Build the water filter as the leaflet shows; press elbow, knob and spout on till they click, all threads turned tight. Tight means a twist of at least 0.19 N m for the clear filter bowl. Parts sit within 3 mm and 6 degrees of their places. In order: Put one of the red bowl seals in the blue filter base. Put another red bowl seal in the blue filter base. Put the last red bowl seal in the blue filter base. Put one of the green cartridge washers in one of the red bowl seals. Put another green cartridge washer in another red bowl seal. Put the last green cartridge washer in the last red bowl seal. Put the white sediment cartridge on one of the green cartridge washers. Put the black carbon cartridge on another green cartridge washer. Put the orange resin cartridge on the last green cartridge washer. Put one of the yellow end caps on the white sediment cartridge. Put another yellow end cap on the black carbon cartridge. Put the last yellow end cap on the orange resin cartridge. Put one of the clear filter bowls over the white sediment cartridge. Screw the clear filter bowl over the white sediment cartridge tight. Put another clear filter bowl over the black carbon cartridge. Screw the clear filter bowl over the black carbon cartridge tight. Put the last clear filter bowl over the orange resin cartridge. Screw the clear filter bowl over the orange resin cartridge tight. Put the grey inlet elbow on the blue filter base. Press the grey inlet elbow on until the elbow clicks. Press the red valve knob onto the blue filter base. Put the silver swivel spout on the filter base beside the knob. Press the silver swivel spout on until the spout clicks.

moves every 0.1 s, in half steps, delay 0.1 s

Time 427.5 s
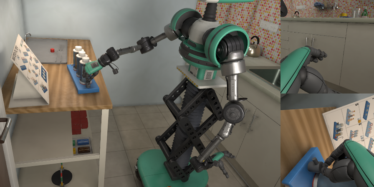C528 R439653565472587540417499444000t515540624i517551625m506544572r490540564l479539558e521610629 L648720480583555492460548422096t515512623i521394624m504394625r487393622l472396602e622632474

R501520502t501511496i502489496m500500497r500501498
R501524502501500497500t502515495i503486495m500500497r500500497l500500498
R501528502m500500497r500500497l501501498
R502534503m500500497r500500497l501501498
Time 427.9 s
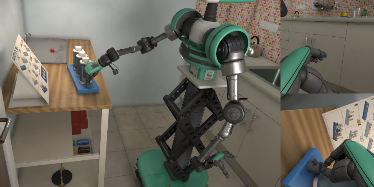C528 R438653565471587540417498444000t515540624i519549625m506544569r490540561l479539555e521610628 L648721480583555492460548422096t515512623i521394624m504394625r487393622l472396602e622632474

R507540501i499488495m500500497r500501497l501501498
R511546499m500500497l500501498
R497502499500500500500t501508498i496499499m500501498
Rt501508498i496501500m500500502r499501501l500500501
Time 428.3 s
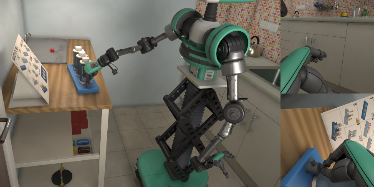C528 R438653565470586540417497444000t514539625i521545624m506544565r490541558l479541553e521610628 L648721480583555492460548422096t515512623i521394624m504394625r487393622l472396602e622632475

Rt502507498i497501500m500500504r499500504l500499503
Rt502506499i499501500m500499506r500500505l500499504
Rt502505499i500501500m500500505r500499505l500499504
Rt502504499i500502500m500500504
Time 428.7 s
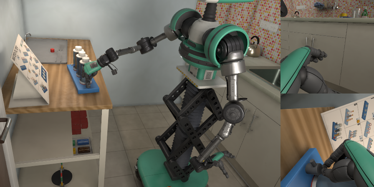C528 R437653565470587540417497444000t513538625i517549625m506543570r490541562l478540556e521611628 L648720480583555492461548422096t515512623i521394624m504394625r487393622l472396602e622632474

Ri500502501m500500503r500500503l501499502
Rt501503499r500500502
Rl500500501
Rt502507498i501497499r500500499
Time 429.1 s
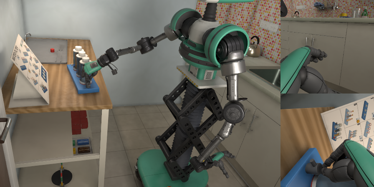C528 R437653565470587540417497444000t514539625i517551626m506543573r490540565l479539559e521611628 L648720480583555492460548422096t515512623i521394624m504394625r487393622l472396602e622632474

Ri501496498m500500498r500500498l500501498
R500496500m500500497r500500497
R500490500t501504499i500501500
R500474500t501499500i499506502m500500499
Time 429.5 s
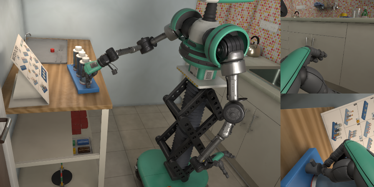C528 R437652565470587540417497444000t514539625i518549625m506543571r490540563l478540557e521610628 L648720480583555492460548422096t515512623i521394624m504394625r487393622l472396602e622632474

R500454500t501487500i498518502m500500502r500500502l500500501
R500424500500494500500t501478500i498527501m500500504l500500502
R498398501502490499500t500479499i498523499
R499384503502486499500t500487499r500500502
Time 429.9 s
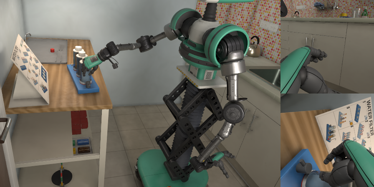C528 R437641565469586539419497442016t515525625i516569627m506543573r490540565l478540558e519608629 L648720480583555492460548422096t515512623i521394624m504394625r487393622l472396602e622632474

R496382505501486497500
R484388516499482498500l500499501e478452517
R467398528500480500500
R449424545502472499500i500499500l501499501
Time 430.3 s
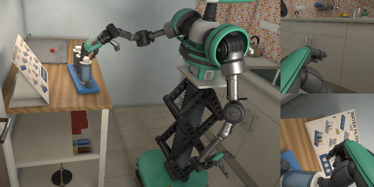C528 R436621566466587537425498434029t514516624i515578626m506543574r490540566l478540559e515600632 L648720480583555492460548422096t515512623i521394624m504394625r487393622l472396602e622632474

R436452557502466499500t501501501
R422476569502462499500
R416490575502462499500t500501500
R425498567502468499500
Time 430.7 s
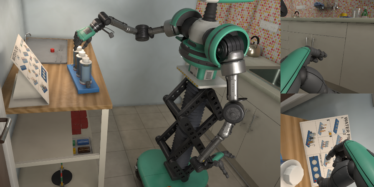C528 R422609578459587528443500417028t515517625i515577626m506543574r490540566l479539560e513593637 L648720480583555492460548422096t515512623i521394624m504394625r487393622l472396602e622632474

R443500550500476500500
R469500527500486500500
R488500511
hold
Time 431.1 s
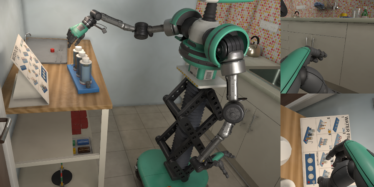C528 R412609587456587522456500410028t515517624i515577626m506543574r490540566l479539560e512589637 L648720480583555492460548422096t515512623i521394624m504394625r487393622l472396602e622632474

hold
hold
B501497500
B502492500
B503485500
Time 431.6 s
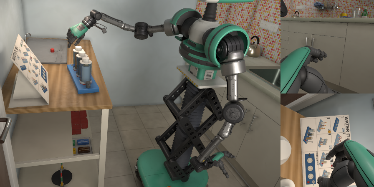C528 R412609587455587522456500410028t515517624i515577626m506543574r490540566l479539560e512589637 L648721480583555492460548422096t515512623i521394624m504394625r487393622l472396602e622632475

B505478500
B507470500
B508463500
B509457500
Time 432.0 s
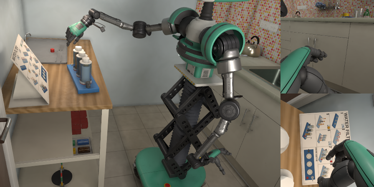C528 R408609594455587522456500410028t515517624i515577626m506543574r490540566l479539560e508589644 L644721487583555492460548422096t515512623i521394624m504394625r487393622l472396602e618632482

B511452500
B512447501
B513442501
B514437501
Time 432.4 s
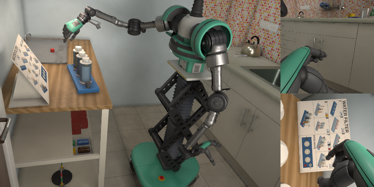C528 R398609611455587522456500410028t515517624i515577626m506543574r490540566l479539560e498589661 L634721504583555492460548422096t515512623i521394624m504394625r487393622l472396602e608632499

B515433500
B516430500
B516428500
B516427501
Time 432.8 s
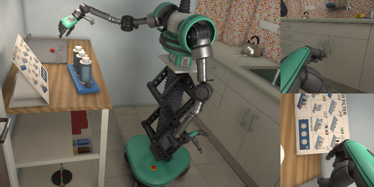C528 R385609634455587522456500410028t515517624i515577626m506543574r490540566l479539560e485589684 L621720528583555492461548422096t515512623i521394624m504394625r487393622l472396602e595632522

B516426501
B517426501
B517426500
B516428501
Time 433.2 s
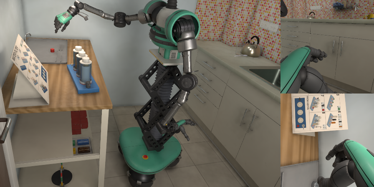C528 R372609657455587522456500410028t515517624i515577626m506543574r490540566l479539560e470589710 L608720551583555492461548422096t515512623i521394624m504394625r487393622l472396602e581632549

B516430501
B515433501
B514436500
B513440500
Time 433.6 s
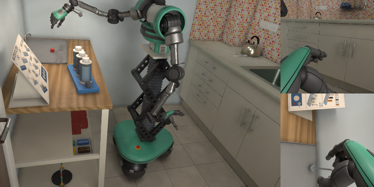C528 R356609686455587522457500410028t515517624i515577626m506543574r490540566l479539560e455589735 L592720580583555492461548422096t515512623i521394624m504394625r487393622l472396602e567632574

B513444500
B512449500
B510455500
B508461501
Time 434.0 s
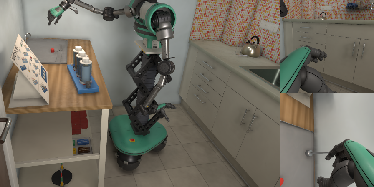C528 R344609706455587522457500410028t515517624i515577626m506543574r490540566l479539560e444589756 L581720601583555492461548422096t515512623i521394624m504394625r487393622l472396602e555632595

B507468501
B506475500
B504482500
B502489500
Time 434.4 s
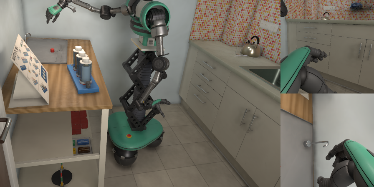C528 R337609718455587521457500410028t515517624i515577626m506543574r490540566l479539560e437589768 L574720613583555492461548422096t515512623i521394624m504394625r487393622l472396602e548632607

hold
hold
hold
hold
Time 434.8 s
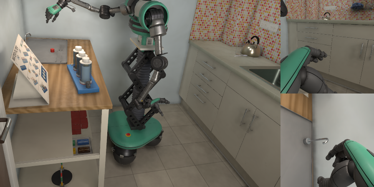C528 R336609720455587522457500410028t515517624i515577626m506543574r490540566l479539560e436589770 L573720615583555492461548422096t515512623i521394624m504394625r487393622l472396602e547632609

hold
hold
hold
hold
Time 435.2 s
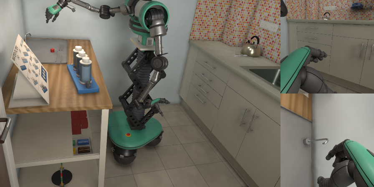C528 R336609720455587522457500410028t515517624i515577626m506543574r490540566l479539560e436589770 L573720615583555492461548422096t515512623i521394624m504394625r487393622l472396602e547632609

hold
R500522500
R501550502
R504588503
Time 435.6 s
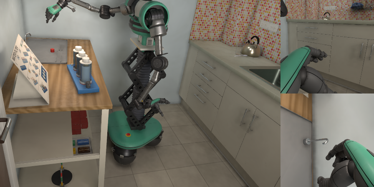C528 R336610720455587522457500410028t515517624i515577626m506543574r490540566l479539560e436589770 L573720615583555492461548422096t515512623i521394624m504394625r487393622l472396602e547632609

R504606503
R504620503
R504622503
R503622501
